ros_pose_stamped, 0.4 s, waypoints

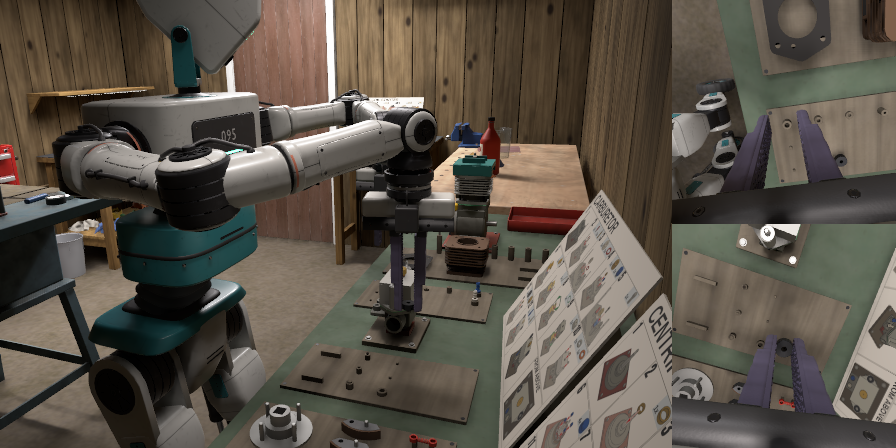R 529 -122 134, 0 0 -100, 98 20 0, 18. L 372 264 96, 0 0 -100, 100 3 0, 30. Base. Camera 732 -863 480, -38 88 -28, 92 39 -3
right_pose: {position: {x: 0.5294, y: -0.1222, z: 0.1337}, orientation: {x: -0.634, y: -0.773, z: -0.002, w: 0.000}}
right_gripper: {position: 0.0175}
left_pose: {position: {x: 0.3724, y: 0.2644, z: 0.0959}, orientation: {x: 0.697, y: 0.717, z: 0.000, w: 0.000}}
left_gripper: {position: 0.0303}
base: {forward: 0.0000, left: 0.0000, turn_left: 0.000}

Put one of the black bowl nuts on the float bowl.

right_pose: {position: {x: 0.5106, y: -0.0864, z: 0.1631}, orientation: {x: -0.350, y: -0.937, z: 0.002, w: 0.000}}
right_gripper: {position: 0.0078}
left_pose: {position: {x: 0.3725, y: 0.2644, z: 0.0959}, orientation: {x: 0.697, y: 0.717, z: 0.000, w: 0.000}}
